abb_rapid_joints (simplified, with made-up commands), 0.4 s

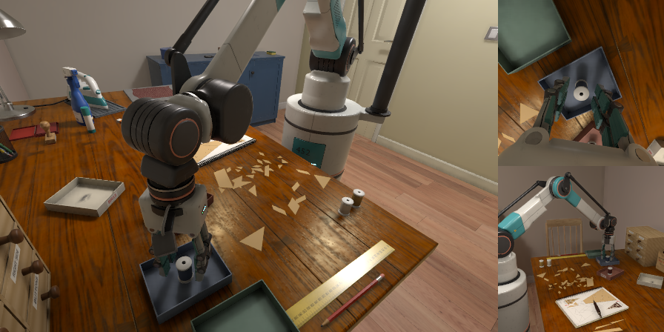R joints 4 58 127 0 90 -25, 790 -58 46, 0 0 -100, 35 -94 0, 52. Torso joints 65. Camera 990 154 425, -76 -36 -53, -45 89 5
MoveAbsJ [4.5,57.9,127.2,0.2,89.8,-24.7], v10, fine, tool0;
g_MoveTo 51.7;
Set_torso [65.0];

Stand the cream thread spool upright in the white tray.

MoveAbsJ [3.3,50.4,125.5,-0.2,89.6,-21.2], v200, fine, tool0;
